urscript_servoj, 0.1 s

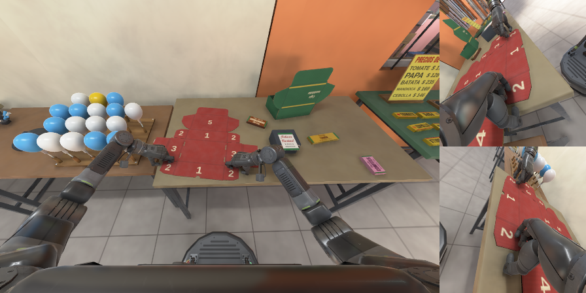R joints 20 21 -28 94 55 -69 -43, 433 -83 -3, 4 7 -100, 36 93 8, 25, tips 16 19 106, 16 75 107, 6 43 74, -10 41 66, -21 39 60. L joints 34 40 -31 68 89 -76 -81, 472 279 -3, 2 -8 -100, -15 99 -8, 25, tips 16 -19 106, 16 -75 107, 6 -44 74, -10 -40 66, -22 -39 60. Torso joints 325. Base. Head 0 50. Camera 75 0 633, 63 0 -78, 0 -100 0
servoj([0.3525, 0.3679, -0.4839, 1.6455, 0.9557, -1.2127, -0.7534]) # right
rq_move(188) # right
set_thumb([0.016, 0.019, 0.106]) # right
set_index([0.016, 0.075, 0.107]) # right
set_middle([0.006, 0.043, 0.074]) # right
set_ring([-0.010, 0.041, 0.066]) # right
set_little([-0.021, 0.039, 0.060]) # right
servoj([0.5864, 0.6952, -0.5466, 1.1945, 1.5489, -1.3187, -1.4057]) # left
rq_move(188) # left
set_thumb([0.016, -0.019, 0.106]) # left
set_index([0.016, -0.075, 0.107]) # left
set_middle([0.006, -0.044, 0.074]) # left
set_ring([-0.010, -0.040, 0.066]) # left
set_little([-0.022, -0.039, 0.060]) # left
set_torso([0.325])
set_base([0.000, 0.000, 0.0000])
set_head([-0.0011, 0.8732])

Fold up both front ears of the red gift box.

servoj([0.3551, 0.3519, -0.4929, 1.6393, 0.9493, -1.2083, -0.7471]) # right
rq_move(185) # right
set_thumb([0.017, 0.018, 0.107]) # right
set_index([0.016, 0.075, 0.108]) # right
servoj([0.5797, 0.6865, -0.5481, 1.2095, 1.5503, -1.3142, -1.3909]) # left
rq_move(184) # left
set_thumb([0.016, -0.017, 0.107]) # left
set_middle([0.006, -0.043, 0.074]) # left
set_ring([-0.010, -0.040, 0.065]) # left
set_little([-0.021, -0.038, 0.060]) # left
set_base([0.000, 0.000, -0.0002])
set_head([0.0006, 0.8703])
